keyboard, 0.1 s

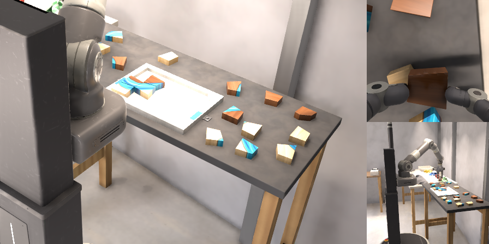R -266 855 1675, 0 100 1, -65 0 76, 45, tips 0 -36 158, 30 98 175, 0 32 160, -30 101 174. Base. Camera 926, 5 59 81, 100 -9 0

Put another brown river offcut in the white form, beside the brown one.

> d12 s12 e9 x15 ring 0 -2 0
